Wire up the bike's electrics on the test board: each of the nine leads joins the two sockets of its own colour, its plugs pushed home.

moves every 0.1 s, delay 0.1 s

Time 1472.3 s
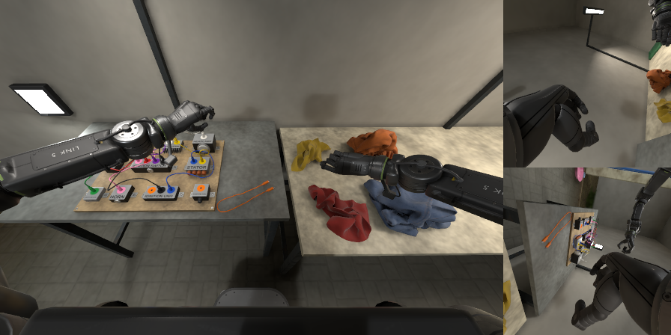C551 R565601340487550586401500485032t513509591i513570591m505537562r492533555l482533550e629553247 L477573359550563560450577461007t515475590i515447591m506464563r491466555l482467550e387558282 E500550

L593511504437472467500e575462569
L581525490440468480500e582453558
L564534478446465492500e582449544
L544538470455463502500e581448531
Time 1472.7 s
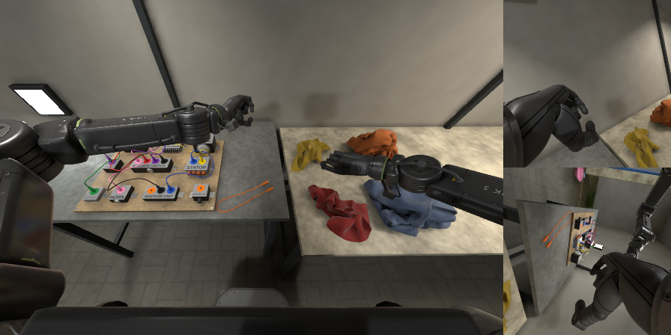C551 R565601340487550586401500486032t513509591i513570591m505537562r492533555l482533550e628553246 L507577360562573528496539408007t515475590i515447591m506464563r491466555l482467550e411544302 E500550

L525535466465463509500e575452519
L510529467475466513500e568459510
L499521471483471514500e555467503
L495514478490478513500e541476500
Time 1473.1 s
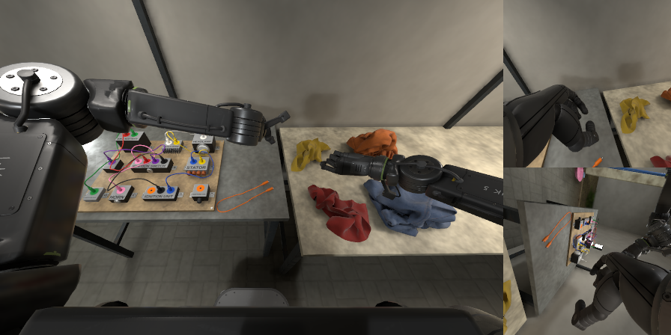C551 R564601340487550586401500485032t513509591i513570591m505537562r492533555l482533550e628553247 L516589350547587519533502406007t515475590i515447591m506464563r491466555l482467550e433530307 E500550

L494507486494486509500e527485499
hold
hold
hold
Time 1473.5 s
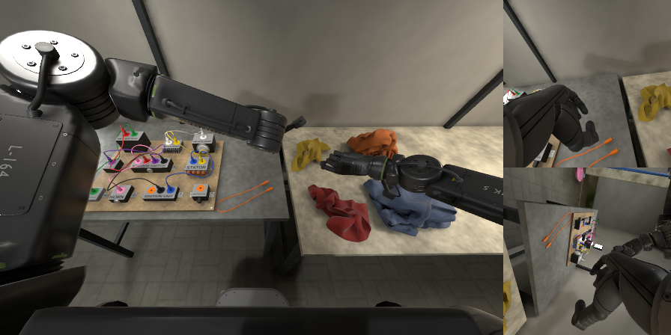C551 R564601340487550586401499485032t513509591i513570591m505537562r492533555l482533550e628553247 L514592346535592519548500412007t515475590i515447591m506464563r491466555l482467550e439526307 E500550

hold
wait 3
L498500499
L497500499
hold
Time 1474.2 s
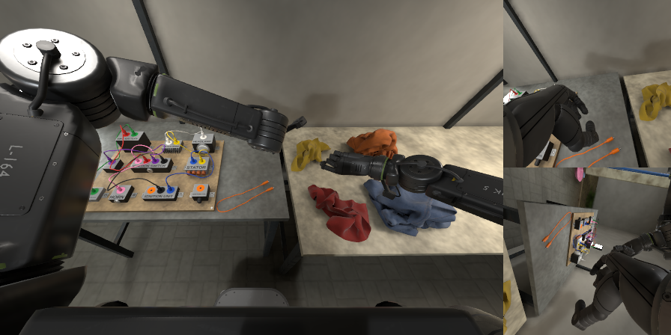C551 R564601340487550586401499485032t513509591i513570591m505537562r492533555l482533550e628553247 L514592346535592519548500412007t515475590i515447591m506464563r491466555l482467550e439527307 E500550

hold
hold
L499508499
L499518499
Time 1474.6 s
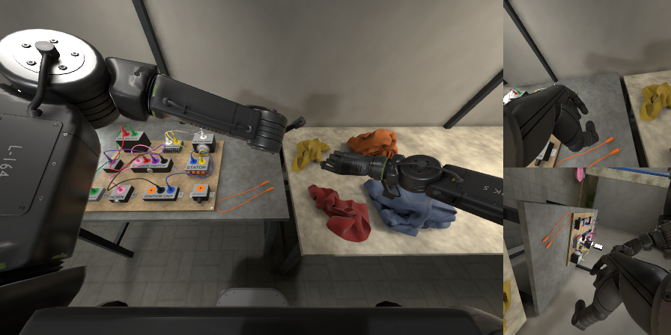C551 R564601340487550586401500485032t513509591i513570591m505537562r492533555l482533550e628553247 L514592346535592519548500412007t515475590i515447591m506464563r491466555l482467550e439527307 E500550

L499532499
L499543499e509524508
L498555499e512531509
L498562499501500500500e513537509
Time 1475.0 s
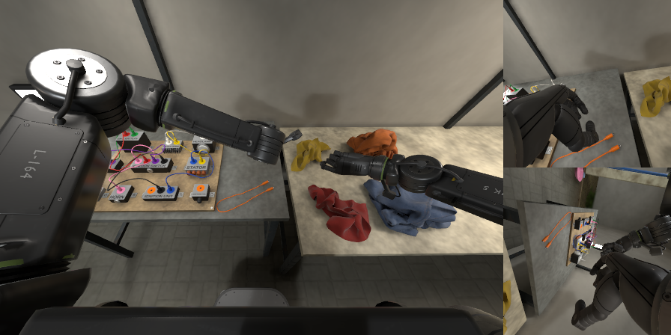C551 R564601340487550586401500485032t513509591i513570591m505537562r492533555l482533550e628553247 L514605346535592519548500412007t515475590i515447591m506464563r491466555l482467550e441534309 E500550

L499567498e514542508
L499569498e510553507
L499569498e507560504
L498568498e500570499
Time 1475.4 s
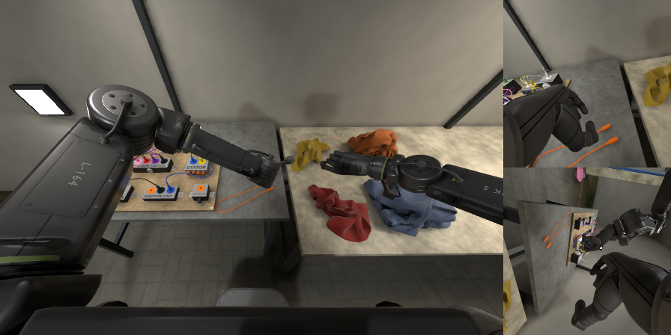C551 R564601340487550586401499485032t513509591i513570591m505537562r492533555l482533550e628553247 L514628346534592519548500412007t515475590i515447591m506464563r491466555l482467550e445550312 E500550

L498563498e496571494
L498555498e497561491
L498543498e498549490
L498531499e498537491
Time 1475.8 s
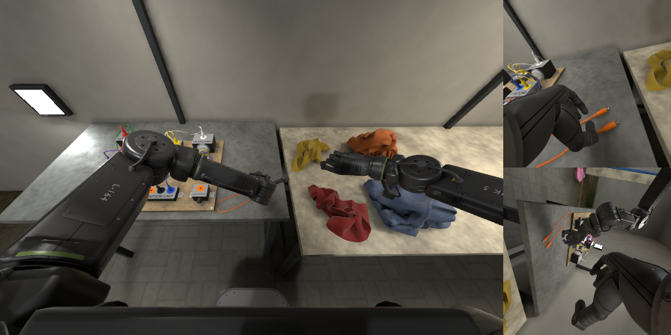C551 R564601340487550586401500485032t513509591i513570591m505537562r492533555l482533550e628553246 L514647345535592519548500412007t515475590i515447591m506464563r491466555l482467550e444571310 E500550

L498518499e498525493
Le499513496
hold
L499500499
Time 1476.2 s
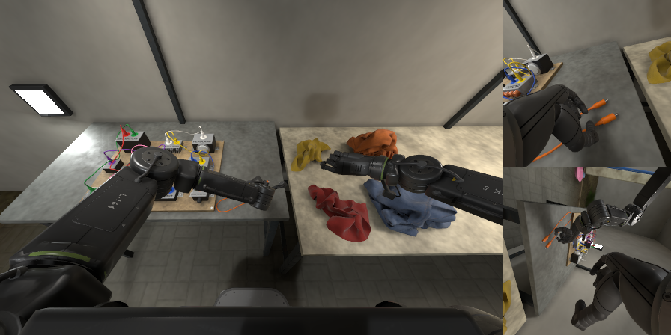C551 R564601340487550586401499485032t513509591i513570591m505537562r492533555l482533550e628553247 L513652346534592519548500412007t515475590i515447591m506464563r491466555l482467550e444577308 E500550

hold
hold
L505503502
L511507505500501500500
L516511507
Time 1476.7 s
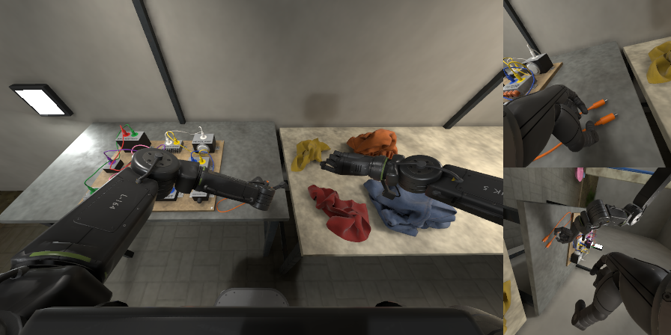C551 R564601340487550586401500485032t513509591i513570591m505537562r492533555l482533550e628553247 L515653346535592519548500412007t515475590i515447591m506464563r491466555l482467550e445578308 E500550

L516513508500501500500
L512514505500501500500
L506515503
L502513500e505514494
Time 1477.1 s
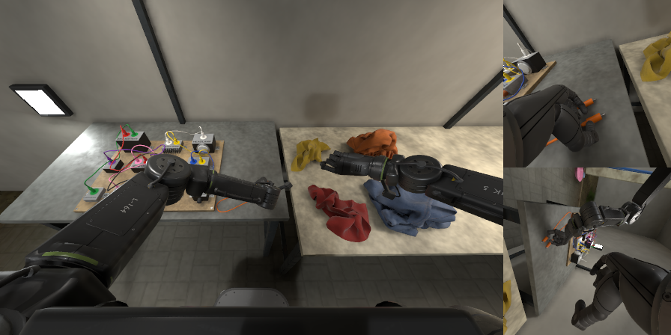C551 R564601340487550586401499485032t513509591i513570591m505537562r492533555l482533550e628553247 L519658349534592518547500412007t515475590i515447591m506464563r491466555l482467550e450581306 E500550

L500510499e501514494
L499506499
hold
hold
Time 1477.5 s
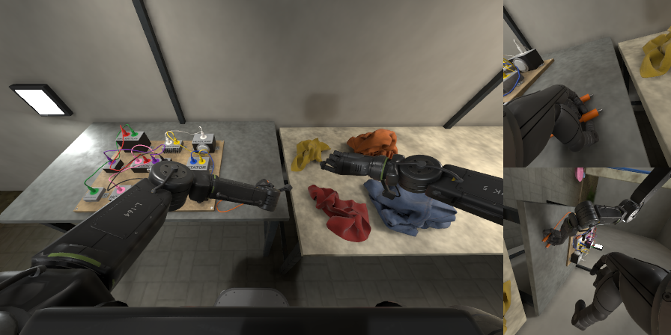C551 R564601340487550586401500485032t513509591i513570591m505537562r492533555l482533550e628553247 L520660349535592518547500412007t515475590i515447591m506464563r491466555l482467550e451585305 E500550

hold
hold
Lt500497500i501503500
Lt500496500i501504500
Li501504500
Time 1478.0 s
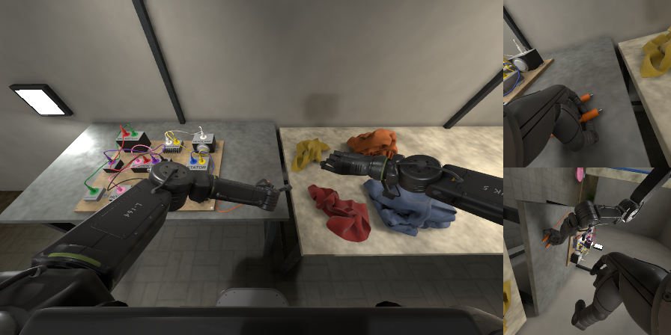C551 R564601340487550586401499485032t513509591i513570591m505537562r492533555l482533550e628553247 L520660349535592518547500412005t515473590i515448591m506464563r491466555l482467550e451585305 E500550

Li500504500
Lt500499499i500503498m500500499
Lt500492496i501509495m500500497r500500498l500500498
Lt501487493i502512492l501500498
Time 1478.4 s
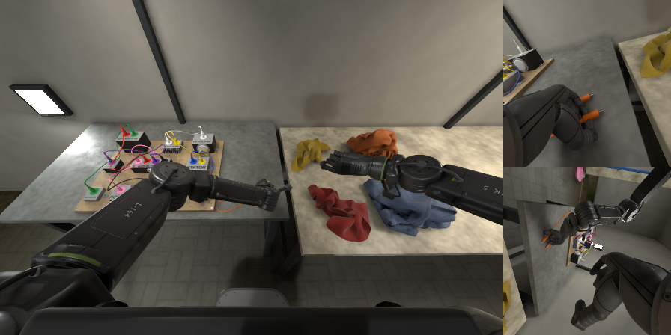C551 R564601340487550586401500485032t513509591i513570591m505537562r492533555l482533550e628553247 L520660349535592518547500412002t515472590i515451591m506464562r491466555l482467550e451585305 E500550

Lt501491496i502508496m500500497r500500497
Lt501494498i501506498m500500497l501499498
Li498506498r500500498
Lm500500497r500500498l500500498
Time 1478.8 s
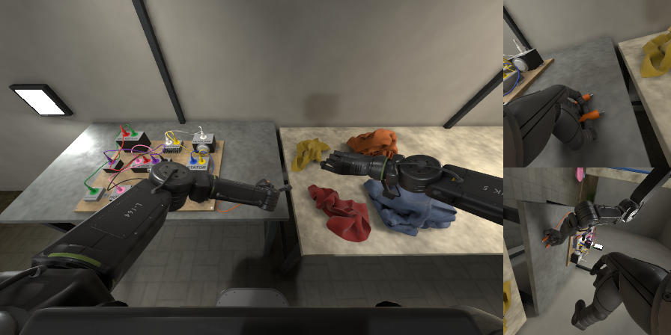C551 R564601340487550586401500485032t513509591i513570591m505537562r492533555l482533550e628553247 L520661349535592518547500412001t515471590i517452591m506463558r491466552l482466547e451585305 E500550

Lr500500498l500500498
hold
L499497499m500500498r500500498l500500498
L499491499
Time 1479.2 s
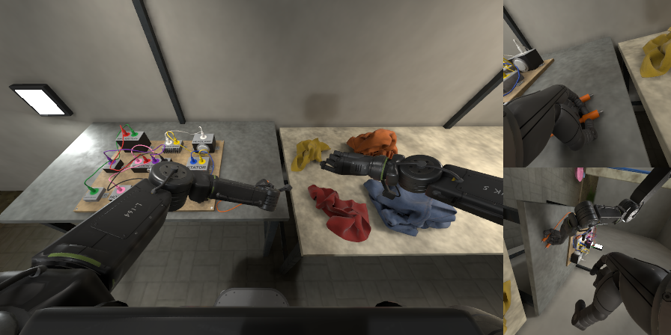C551 R564601340487550586401499485032t513509591i513570591m505537562r492533555l482533550e628553247 L520660349535592518547500412001t515471590i515452591m506463556r492467550l482466545e451585305 E500550

L499482499
L499475499m500499498r500499499l500499499
L499473499
L499477499
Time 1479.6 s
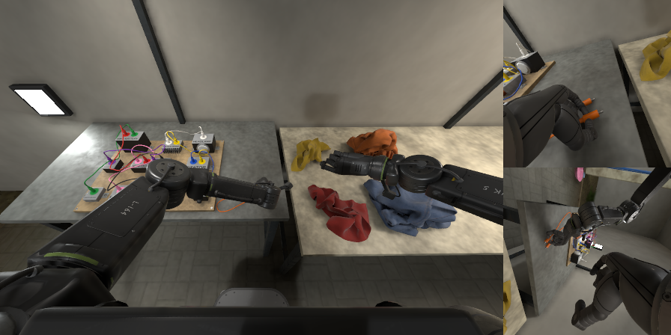C551 R564601340487550586401499485032t513509591i513570591m505537562r492533555l482533550e628553247 L520655349535592518547500412001t515471590i515451592m506463554r492466549l482466544e448582306 E500550

L500484499
Lr500499499l500499499
hold
hold
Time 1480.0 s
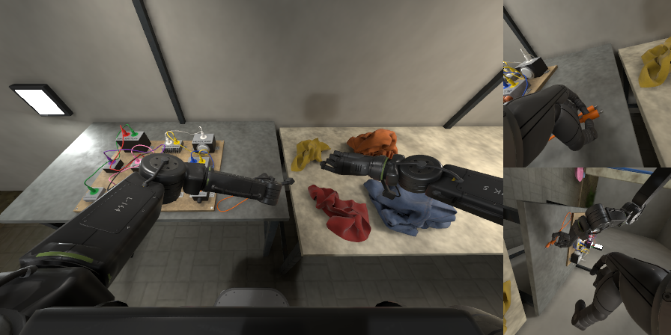C551 R564601340487550586401499485032t513509591i513570591m505537562r492533555l482533550e628553247 L520650349535592518547500412001t515471590i515451592m506462553r492465548l482465543e447580307 E500550

hold
L498490500e499492503
L498479500e497485505
L497465500500502502500e494475508
L497454500500504505500
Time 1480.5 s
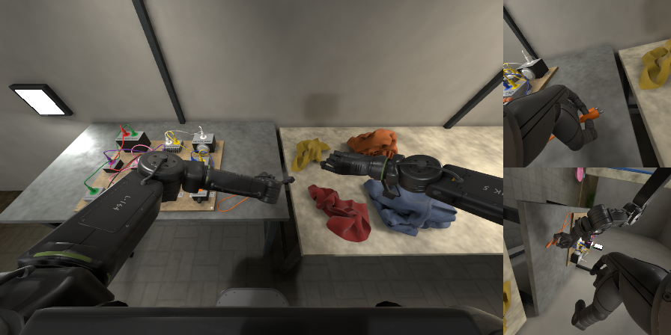C551 R564601340487550586401499485032t513509591i513570591m505537562r492533555l482533550e628553247 L520646349535592519547500412001t515471590i515451592m506462553r492465547l481465542e446576308 E500550

L496442501500507508500e496454511
L496433502501510512500t501492496i502508495r500499499e501434511
L494428503501513515500t501490495i502510494e503421507
L494428503501515517500t501489494i502511493e507417501
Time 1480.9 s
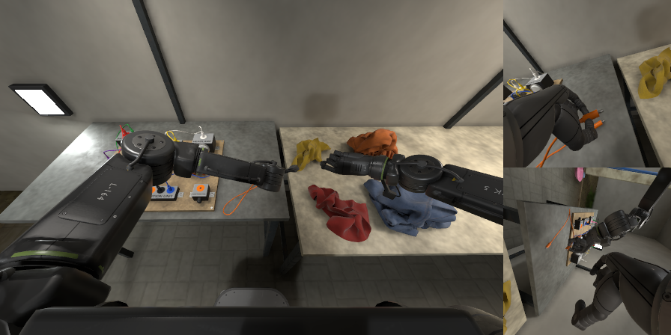C551 R564601340487550586401499485032t513509591i513570591m505537562r492533555l482533550e628553246 L518627350527595517539505408001t515471590i516452591m506462553r492464547l481465542e446557312 E500550

L493431503501516518500t502487494i502512493e503425495
L493435503501517518500t502486493i502514492e501438492
L493439503501518518500t502485492i501514491e497450490
L492443504501518518500t503486492e495458489
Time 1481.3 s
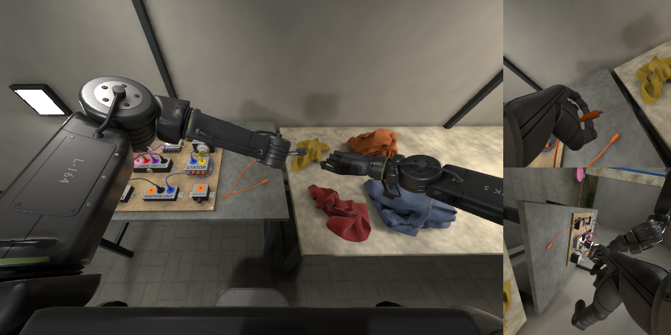C551 R564601340487550586401499485032t513509591i513570591m505537562r492533555l482533550e628553247 L516606351511598515520513403000t515470590i517452591m506462553r492464547l481464542e445535310 E500550

L492447503502519517500t502490495i501510494e494464489
L492450503502519517500t502495498i501506497e492467488
L492453502502520516500i501506497e491471488
L492455502502520515500e490473488
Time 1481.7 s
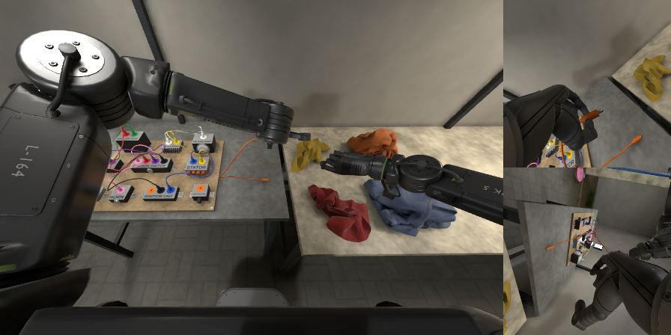C551 R564601340487550586401499485032t513509591i513570591m505537562r492533555l482533550e628553247 L513589352494598516495516401001t515471590i516452591m506462553r492464547l481464542e443523306 E500550

L492456502502521515500
L491458502502521514500
L491460501503521514500
L490460501503521513500
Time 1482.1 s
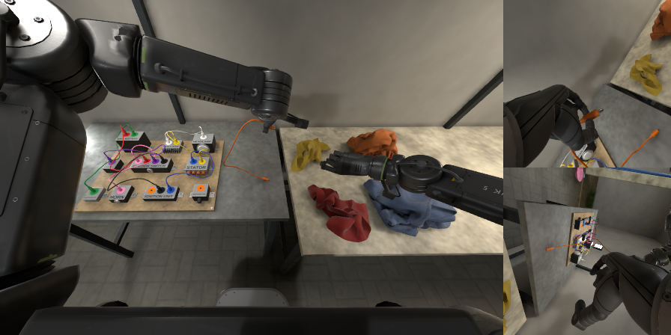C551 R564601340487550586401499485032t513509591i513570591m505537562r492533555l482533550e628553247 L510574354482596521470515406001t516471590i516452591m506462553r492464547l481464542e438516302 E500550

L490461500504522513500
L489462500504522512500
L489463499505522512500t501492496i501507496
L488464499505522511500t501493497i501506497
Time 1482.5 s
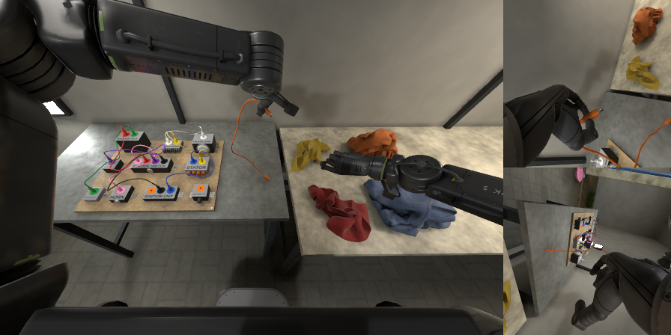C551 R564601340487550586401499485032t513509591i513570591m505537562r492533555l482533550e628553247 L507562354475592531445513417001t516471590i516452591m506462553r492464547l481464542e433511298 E500550

L488465499506522511500t501492496i501507496
L487465499507522510500t501493497i501506497
L487466498507522510500i501507496
L486466497508522510500i501506497
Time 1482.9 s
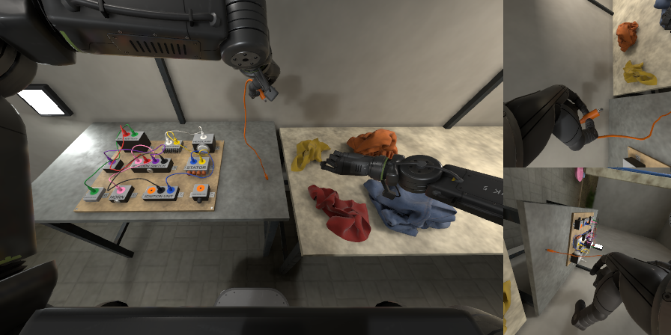C551 R564601340487550586401499485032t513509591i513570591m505537562r492533555l482533550e628553247 L504550355473586544425510435001t516471590i516452591m506462553r492464547l481464542e426509295 E500550

L486466496509522509500
L485467495510522509500i501507496
L484467495511521508500i501506497
L484467494511521508500
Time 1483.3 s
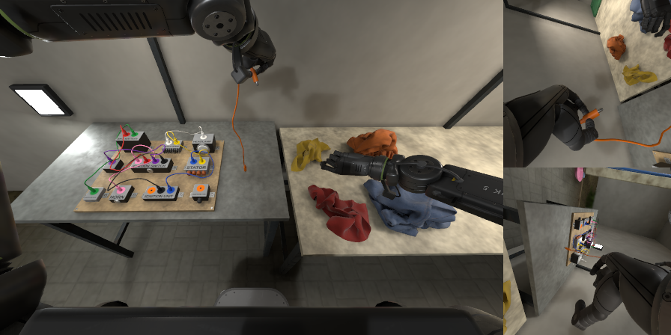C551 R565601340487550586401499485032t513509591i513570591m505537562r492533555l482533550e628553247 L500539354478578558410507456001t516471590i515452591m506462553r492464547l481464542e418509291 E500550

L483467493512520508500e476502487
L482467492514520507500t500493497e476502486
L481467490515519507500
L479466488516518506500
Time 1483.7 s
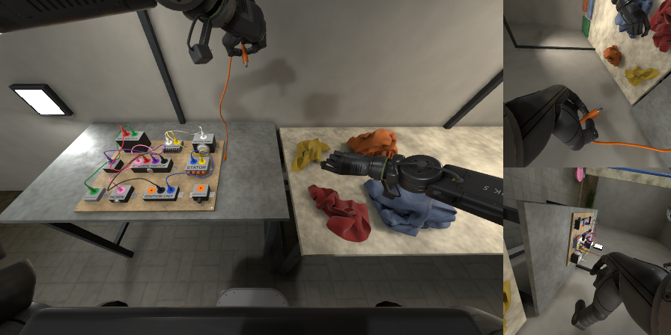C551 R565601340487550586401499485032t513509591i513570591m505537562r492533555l482533550e628553247 L495528353487567573402503479001t516471590i515452591m506462553r492464547l481464542e409509286 E500550

L477464485517516505500
L474462482518513503500
L472461477517509500500
L472462474515505497500
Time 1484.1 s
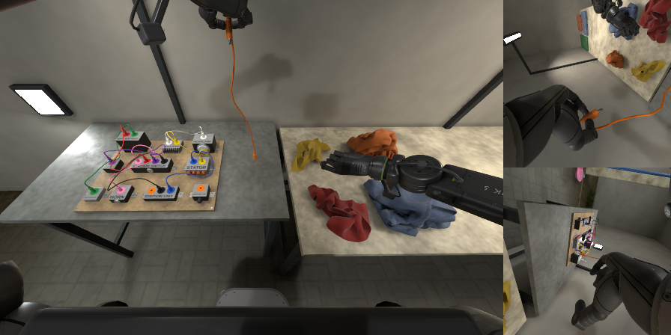C551 R565601340487550586401499485032t513509591i513570591m505537562r492533555l482533550e628553247 L488515349498551586400500497001t515471590i515452591m506462553r492464547l481464542e400512280 E500550

L474466473512502496500t501492496i502508495e476504475
L478472475509500496500t501490495i502509494
L483479479t501494497i501506496
L488485483503500498500i500506497
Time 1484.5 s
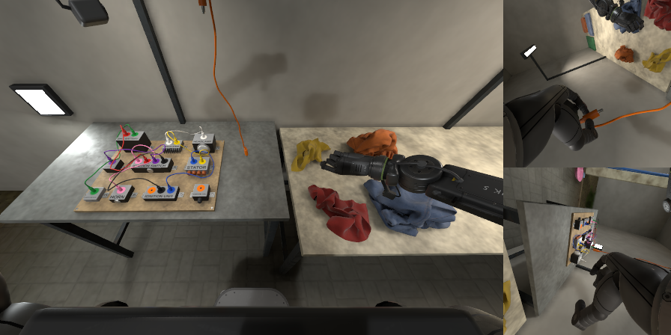C551 R565601340487550586401500485032t513509591i513570591m505537562r492533555l482533550e629553247 L480504341502539592400505500001t515471590i516452591m506462553r492464547l481464542e393513273 E500550

L493491489
hold
hold
hold
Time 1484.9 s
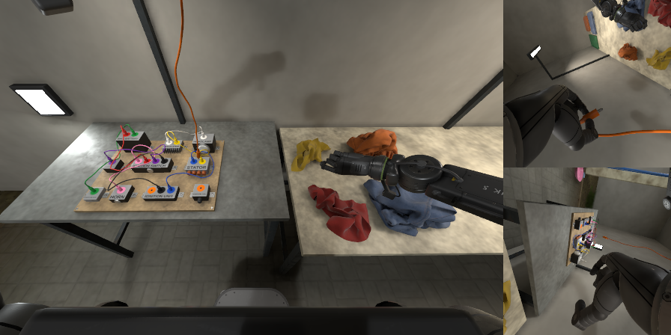C551 R565601340487550586401500485032t513509591i513570591m505537562r492533555l482533550e628553247 L478501338503537593400506500001t516471590i515452591m506462553r492464547l481464542e391514271 E500550

hold
hold
hold
hold
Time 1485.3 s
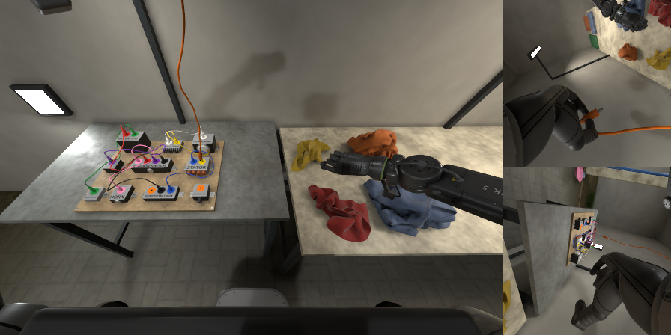C551 R565601340487550586401500485032t513509591i513570591m505537562r492533555l482533550e628553247 L478501338502537593400506500001t516471590i515452591m506462553r492464547l481464542e391514271 E500550

hold
hold
hold
hold
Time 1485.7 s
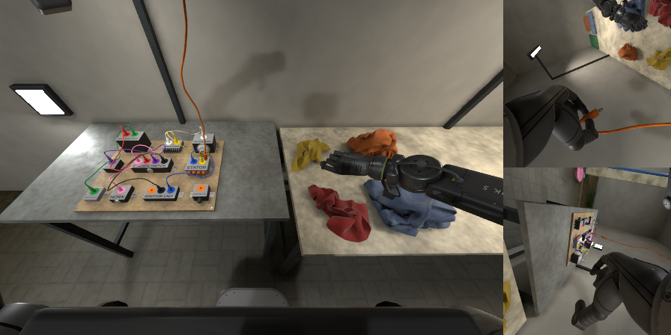C551 R565601340487550586401500485032t513509591i513570591m505537562r492533555l482533550e628553247 L478501338502537593400506500001t516471590i515452591m506462553r492464547l481464542e391514271 E500550

hold
hold
hold
hold
